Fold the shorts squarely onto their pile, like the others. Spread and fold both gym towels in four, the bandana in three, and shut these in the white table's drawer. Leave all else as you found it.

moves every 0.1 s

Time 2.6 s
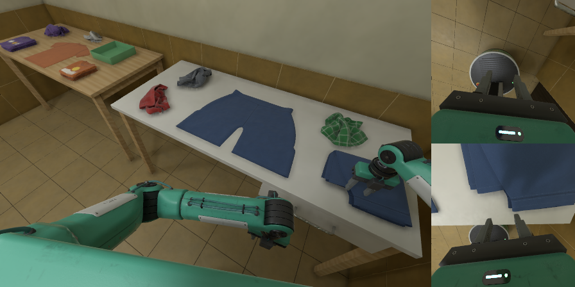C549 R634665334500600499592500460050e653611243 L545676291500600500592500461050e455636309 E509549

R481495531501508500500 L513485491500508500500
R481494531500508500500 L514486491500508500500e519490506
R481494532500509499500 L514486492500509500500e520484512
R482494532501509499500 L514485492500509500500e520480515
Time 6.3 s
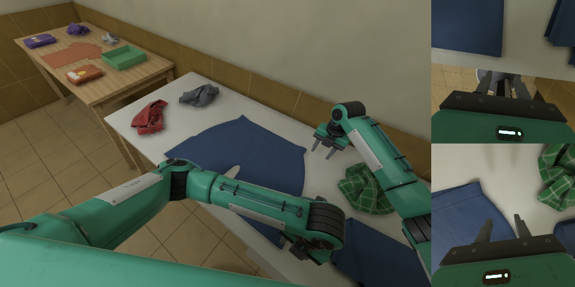C549 R613660370500600499573500432050e628618276 L561660282500600500573500432050e476620315 E509549

B530486512
B522490508
B514493505
hold
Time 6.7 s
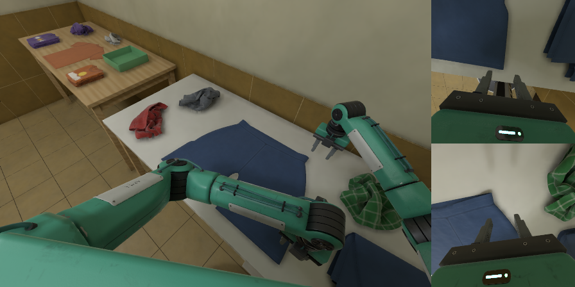C549 R613660370500600500573500432050e629618278 L561660281500600500573500432050e476620316 E509549

hold
hold
hold
hold
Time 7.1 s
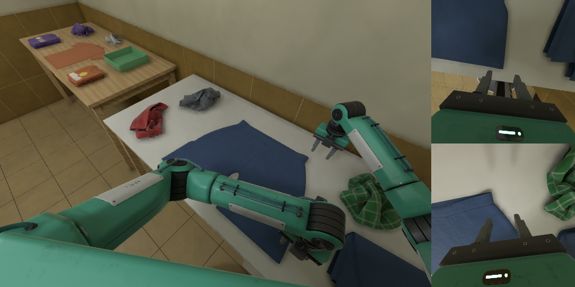C549 R614659371500600500573500432050e630618280 L562660282500600500573500432050e477620318 E509549

hold
hold
hold
hold
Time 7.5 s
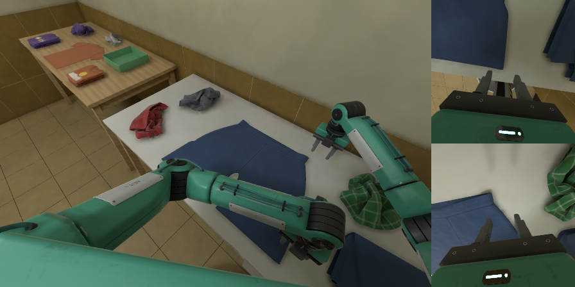C549 R613660370500600500573500432050e630618280 L562660282500600500573500432050e477620317 E509549

hold
E497501
E478506
E448515
E419524
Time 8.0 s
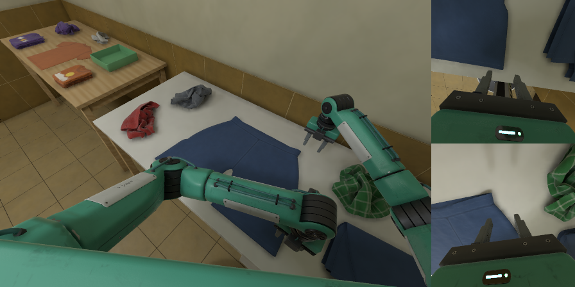C551 R601659379500600500579500438050e625617290 L557659287500600500579500438050e470619315 E504550

E405529
E411527
E438518
hold
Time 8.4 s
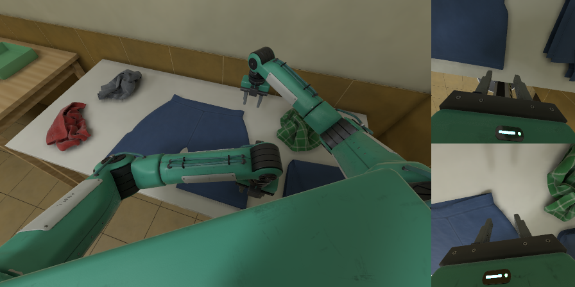C557 R541657405500600500596500471050e595615330 L533657303500600500596500471050e442617297 E482557

hold
hold
hold
hold
hold
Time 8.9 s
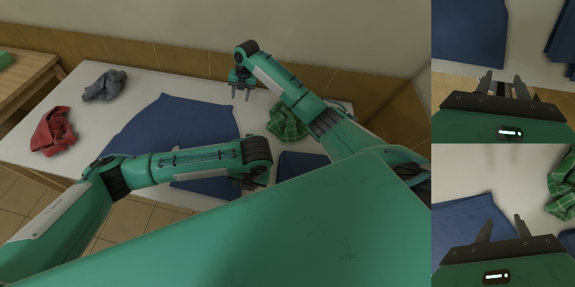C558 R533657406500600500597500476050e591615335 L530657304500600500597500476050e439617294 E480557

R493504504500500500495 L496505499500500500495
R488510509 L493510499
R486513510 L491513499
R487513510 L492513499
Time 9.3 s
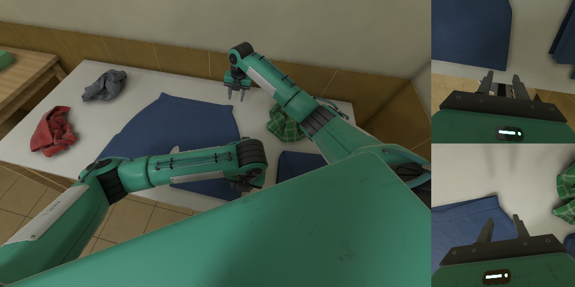C558 R528662410500600499597500475045e586615336 L528662304500600500597500476045e436618293 E480557

R489514509 L493515499
R490514508 L494515499
R491515507 L495515499
R492515507 L495516499
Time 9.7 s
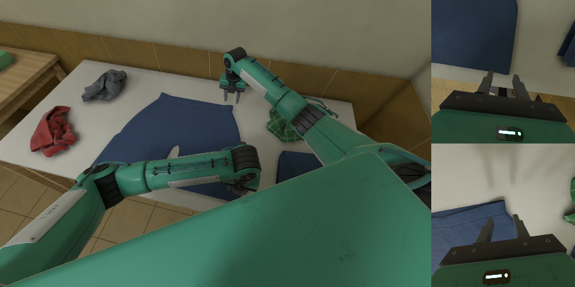C558 R524669414500600499597499476045e578615338 L525669304500600500597500476045e434621291 E480557

R493516506 L496517498
R494517505 L497517498
R495518505 L497518499
R496518504 L498519499
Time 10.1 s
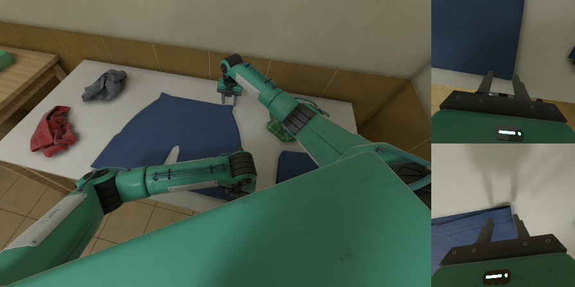C558 R522677417500600499597499476045e572615339 L524677304500600500597500476045e432624288 E480557

R497518502 L498520499
R498517500 L499518499
R500510499 L499511499
R500503499 Le499498501
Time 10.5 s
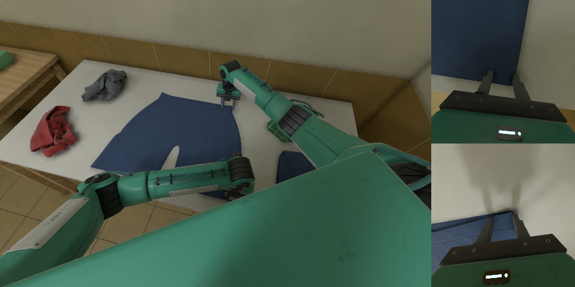C558 R522684418500600500597500476045e569616338 L524684304500600500597500476045e433626286 E480557

hold
hold
R497498496
R496499494 L500500500
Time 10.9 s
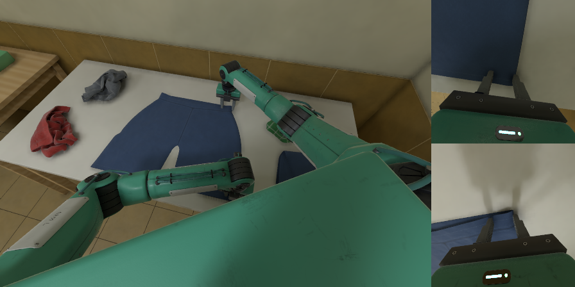C558 R521684417500600500597500476045e569617338 L524684304500600500597500476045e432625286 E480557

R497500495 L500501500
R498501496 L500501499
R499503497 L500503499
R499504498 L499504499
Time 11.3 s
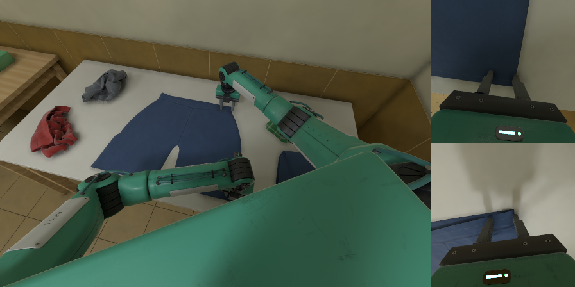C558 R520685417500600500597500476045e569617338 L524685305500600500597500476045e433626286 E480557

L499504499
hold
R500503499
hold
R500503498500500500497 L499503499500500500497
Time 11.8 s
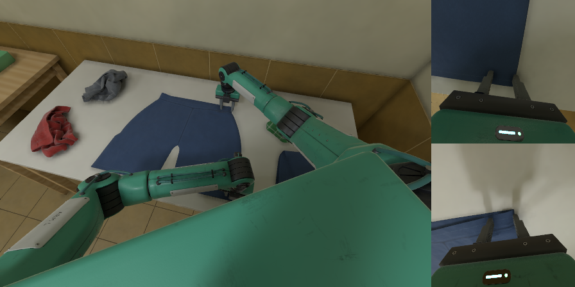C558 R520685417500600500597500476044e568617338 L524685305500600500597500476045e433626287 E480557

R499502499 L498503499500500500496
R498501499500500500497 L497502499
R497501499 L496501500500500499497
R497501499500500499497 L495501500
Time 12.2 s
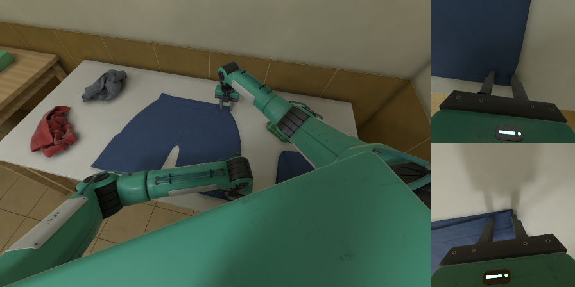C558 R519685417499600500597501476036e568617338 L523685305500600500597500476038e432626286 E480557

R496501499 L495501500500500500497
R496501499500500500497 L495501500
R496501500 L495502500500500500497
R496501500500500500497 L495501500
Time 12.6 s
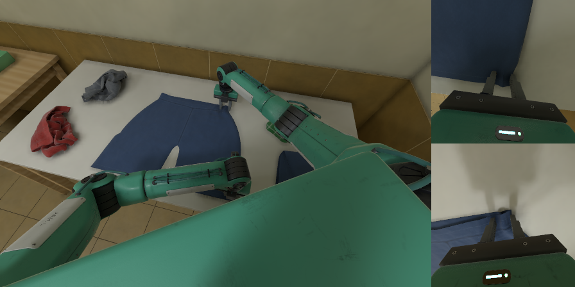C558 R518685417500600500597500476030e566617338 L521685305500600500597500476032e430626286 E480557

R495501500 L495501500500500500497
R495501500500500500497 L495502500
R496501499 L496502500500500500497
R498501498500500500497
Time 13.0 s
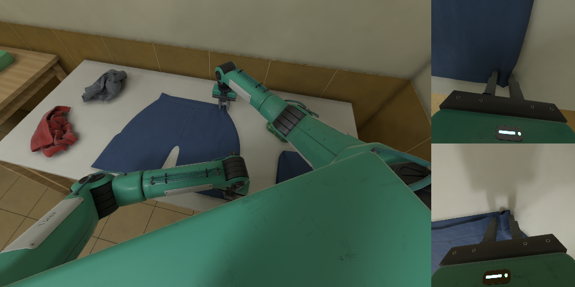C558 R516685418499600500597501476024e565616339 L520685306500600500597500476026e429625286 E480557

L498501499500500500497
R500501498500500499497
L499502499500500500497
R500501498500500500497
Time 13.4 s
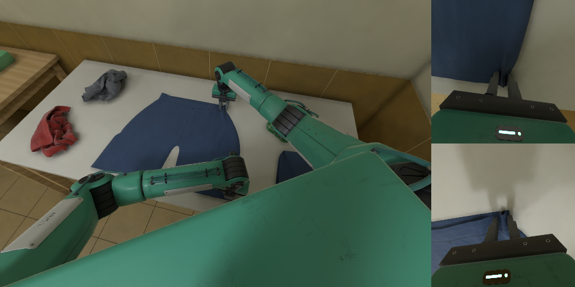C558 R516685418500600500597500476018e565616339 L520685306500600500597500475020e429625286 E480557

L499501499500499500497
R501501499500500500497
L499502499500500500497
R501501498499500500497
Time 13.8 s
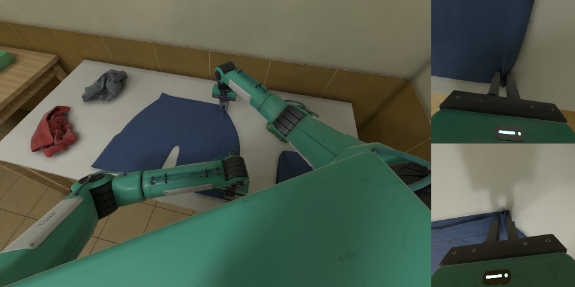C558 R516685418500600500597501476014e565616339 L520685306500600500597500476015e429625286 E480557

L500501499500500500497
R500501499500500499497
L499502499500500500497
hold
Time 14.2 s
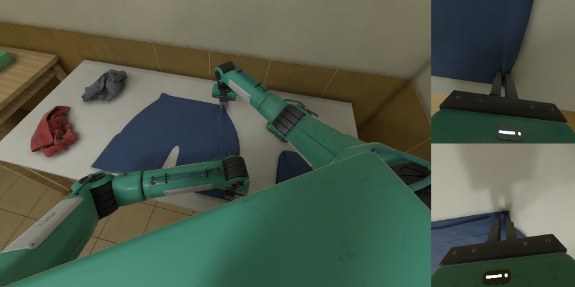C558 R516685418500600500597500476012e564616339 L520685306500600500597500476009e429625286 E480557

L499501499500500500497
R500501498500500500497
R499501499500500500504 L498501499
R499501499500500500504 L497501499
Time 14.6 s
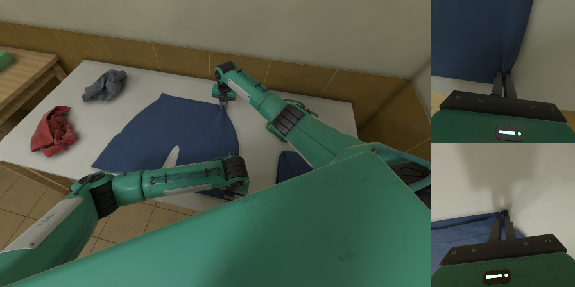C558 R516685418500600500597500476008e564616339 L520685306500600500597500476006e429625286 E480557

R498501499 L497501499500500500497
R498501499500500500504 L497501499500500500504
R498501499 L497501499500500500504
R498501499 L497501499500500500504
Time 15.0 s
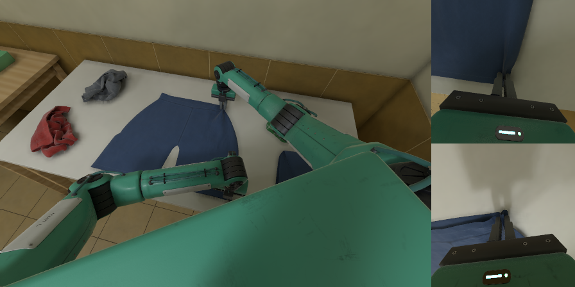C558 R515685418500600500597500476008e563616339 L519685306500600500597500476005e428625286 E480557

hold
hold
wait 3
R499495499 L496488500
R498489499 L493476501
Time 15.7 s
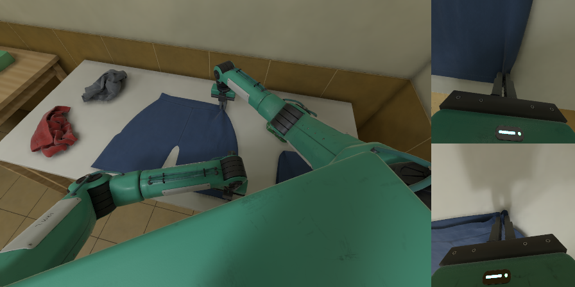C558 R515684418500600500597500476008e563616339 L518683306500600500597500476005e427625286 E480557

R498486499 L492471501
R498486499 L491471500e491488508
R498486499 L490472500e490487508
R497486500 L489474501e490488507
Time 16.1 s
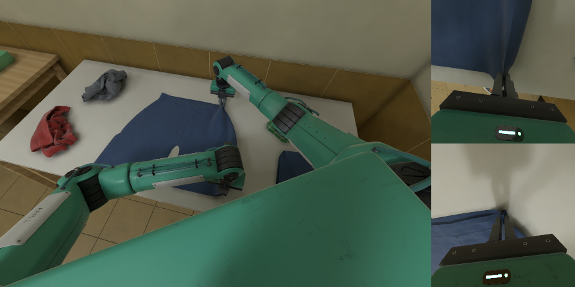C558 R514679418500600500597500476008e565615339 L515670307500600500597500476005e423620289 E480557

R496487500 L488475502
R496488500 L488475502
R495488500 L487477502
R495488499 L486478502
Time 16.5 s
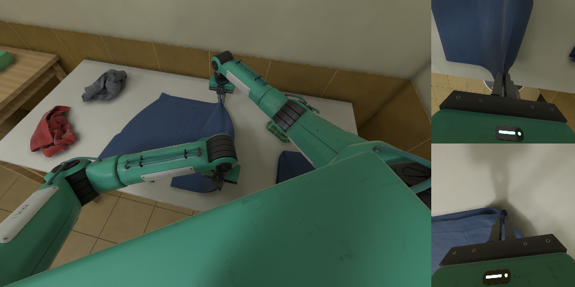C558 R513673418500600500597500476008e564613340 L509660308500600500597500476005e418615291 E480557

R495489499 L485479502
R495490500 L483478502e483481507
R495490501e495492505 L482480503e480473510
R494490501 L481480504e480477506
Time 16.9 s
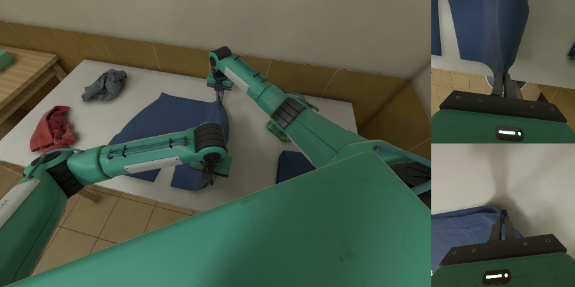C558 R511669419500600500597500476008e563611342 L502650310500600500597500476005e412607294 E480557

R493490501 L480481503e481485500
R492491500 L478481503
R492490501 L477481504e478483498
R492491501 L476483504e475474500
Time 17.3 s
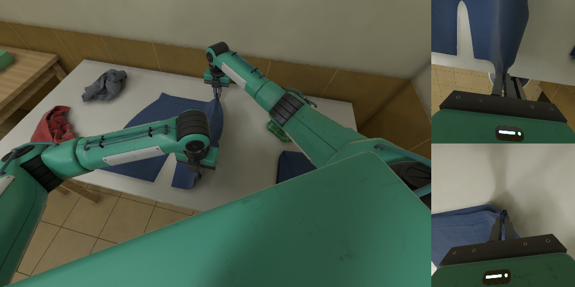C558 R508666420500600500597500476008e561609343 L493643312500600500597500476005e403601293 E480557

R492492501 L475484505e475474498
R492493501 L476486504e478482495
R495494500 L485491502
R498497499
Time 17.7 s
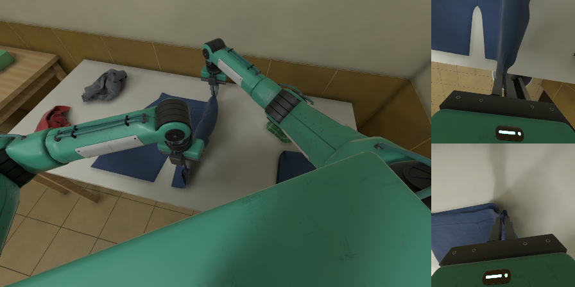C558 R505663421500600500597500476008e558607344 L484637314500600500597500476005e395592292 E480557

hold
hold
hold
hold
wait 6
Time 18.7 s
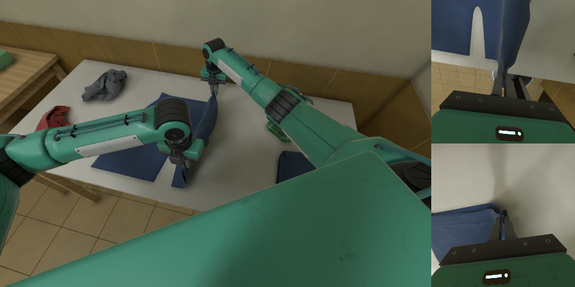C558 R504663421500600500597500476008e558607344 L484637314500600500597500476005e394592292 E480557

B501501500
B504506500
B511516500
B519528500
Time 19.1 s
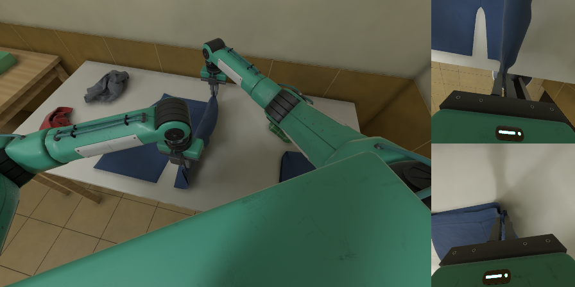C558 R503663421499600500597501476008e557607344 L483637314499600500597501476005e394593292 E480557

B525539500
B529545501
L498499498 B532548501
B533549500
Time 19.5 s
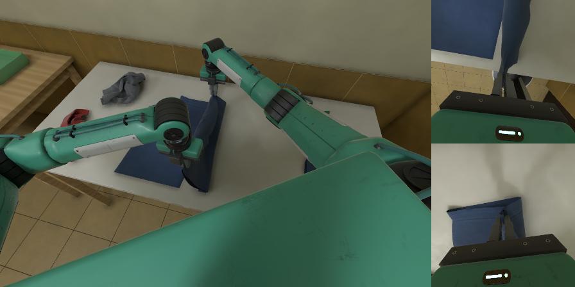C558 R504663421500600500597500476008e561607343 L484637314500600500597500476005e398592291 E480557

B531547500
B527542501
B521533501
B515522500
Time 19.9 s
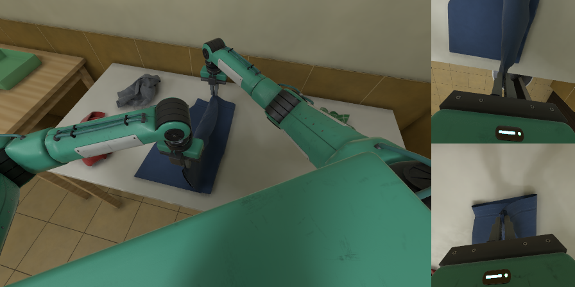C558 R505663420500600500597499476008e562607343 L485637314501600500597499476005e398592291 E480557

B508511500
hold
hold
hold
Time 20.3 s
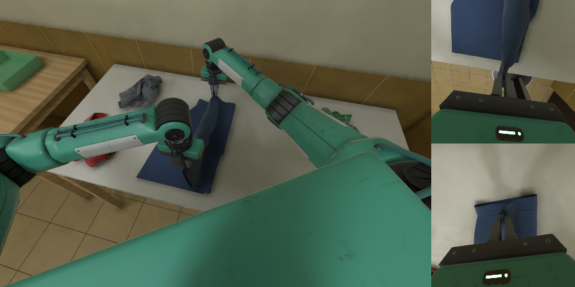C558 R504663421500600500597500476008e558607344 L484637314500600500597500476005e394592292 E480557

hold
hold
hold
hold
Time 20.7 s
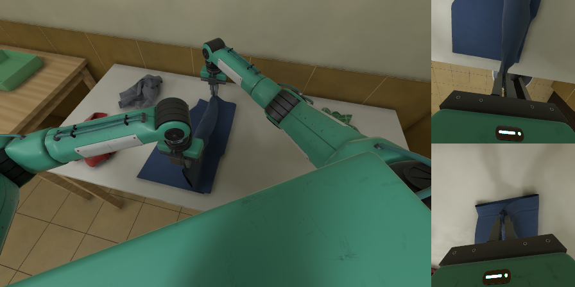C558 R505663421500600500597500476008e558607344 L484637314500600500597500476005e395592292 E480557

hold
hold
hold
hold
hold
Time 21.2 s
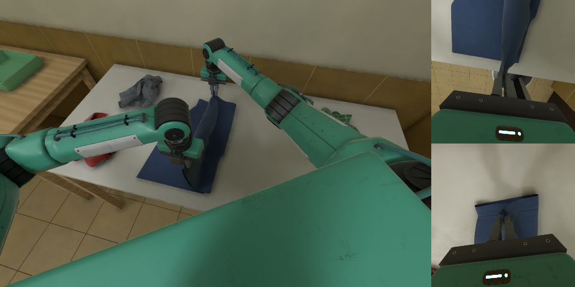C558 R505663421500600500597500476008e558607344 L484637314500600500597500476005e394592292 E480557

hold
hold
R498500499 L488502502
R496502500 L476506505
R494502500 L472509506
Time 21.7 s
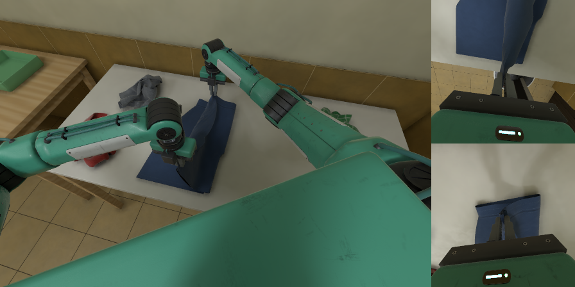C558 R503664421500600499597500476008e557607344 L477639316500600500597500476005e390592289 E480557

R494502500 L473510506
R496503500 L474510506
R496504500 L476510506
R496504500 L477512506
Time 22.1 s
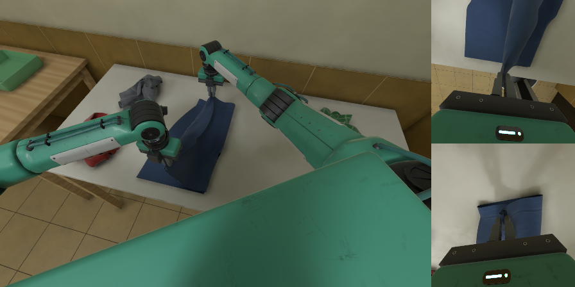C558 R501666422500600499597500476008e554606344 L467644319500600500597500476005e382593282 E480557

R496504500 L478513505
R496504500 L479513504
R496504500501500500500 L480514504
R497505500 L482515504
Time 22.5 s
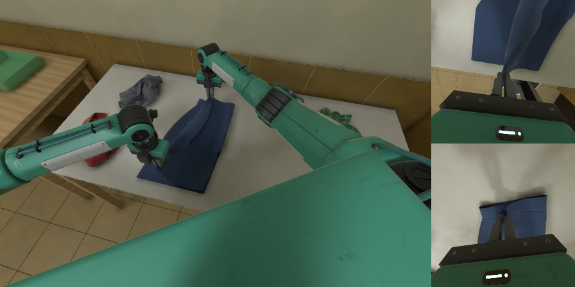C558 R500669422500600500597500476008e551605344 L458651321500600500597500476005e377594276 E480557

R497505500 L483516504
R497505500 L484516503
R498506499 L485517503
R498507499 L486519503
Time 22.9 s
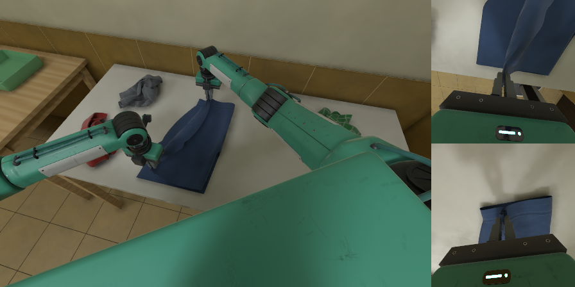C558 R498672423500600500597500476008e548605344 L451659323500600500597500476005e374596271 E480557

R498507499 L486520503e496503493
R498507499 L486521502e497503494
R498508499 L487523502
R498508499 L489524502
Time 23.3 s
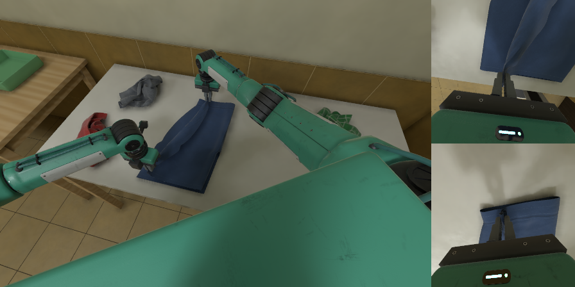C558 R497676423500600500597500476008e544604344 L445669325500600500597500476005e372598268 E480557

R498508499 L489525502
R499509499 L490525501
R500508499 L492524500
R500504498 L495514500
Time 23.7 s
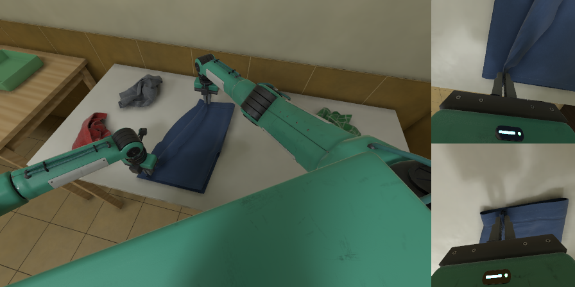C558 R496680424500600500597500476008e540602343 L441680326500600500597500476005e373602265 E480557

L499504500
hold
R502499498 L501499499
hold
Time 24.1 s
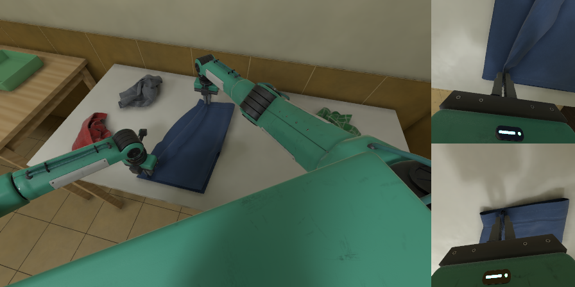C558 R496681424500600500597500476008e539602343 L441680326500600500597500476005e373602265 E480557

hold
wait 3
L501498499
hold
hold
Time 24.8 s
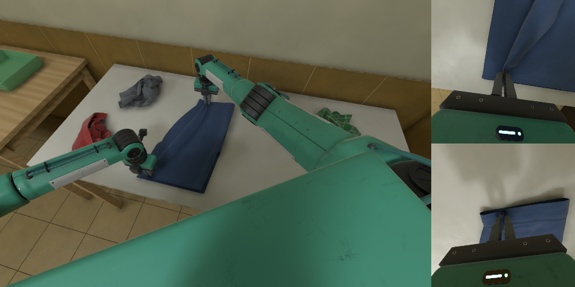C558 R496681424500600500597500476008e539602343 L441680326500600500597500476005e373602265 E480557

hold
R502498498500500500532 L501500500500500500535
hold
L500499499
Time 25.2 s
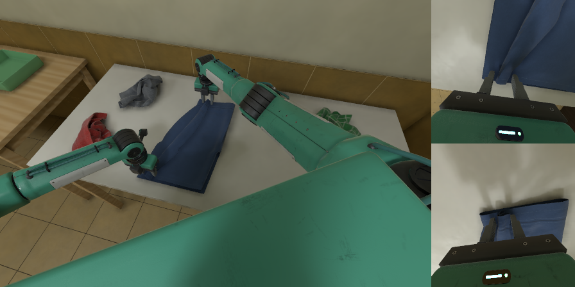C558 R496681424500600500597500476040e539602343 L441680326500600500597500476040e373603265 E480557

R500498497
hold
L501499499
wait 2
R498499498501500502500 L498501500
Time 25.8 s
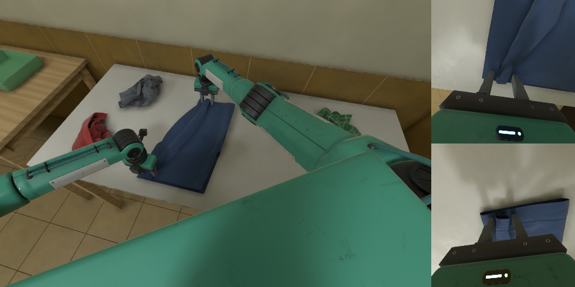C558 R496681424500600500597500476040e538602343 L441680326500600500597500476040e373602265 E480557

R493499499501500505500 L492503501
R489499501502500507500 L488503502
R487498501502500507500 L487501503
R486497501502500508500 L487500503
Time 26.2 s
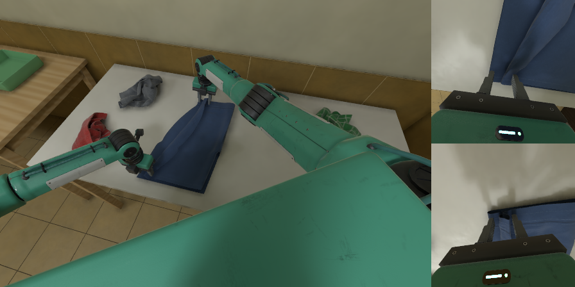C558 R491681425491600502597509476040e538602343 L436681327501600500597500476040e372602263 E480557

R486496501502500508500 L486499503
R488496500502500507500 L486499503
R488495501502500507500 L486499503e497494500
R489494501502500507500 L487497502
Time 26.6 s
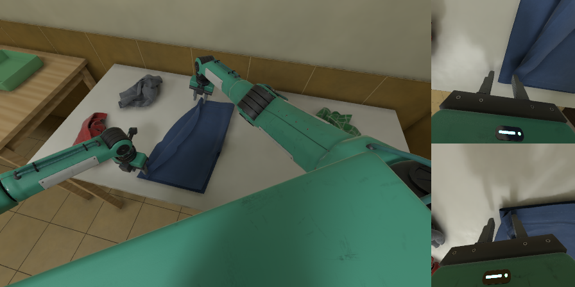C558 R485680427480598505595520476040e537602343 L430681329500600500597500476040e370600262 E480557

R488492501502500506500 L487495502
R490490500501500505500 L488492502
R490487500501500504500 L490489502
R493486499 L494488501
